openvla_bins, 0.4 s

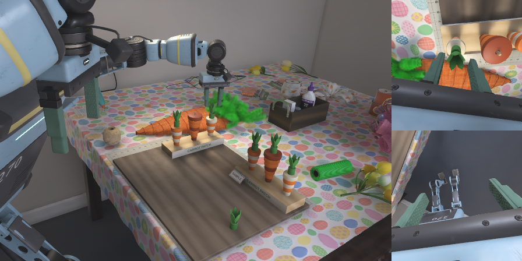R -186 -7 536, -5 89 46, -12 45 -88, 110. L 67 -109 1338, -5 89 45, -96 8 -26, 42. Base. Camera 704, 5 -89 -46

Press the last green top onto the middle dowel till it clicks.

128 128 128 128 128 128 255 129 140 102 132 137 134 103 128 128 128
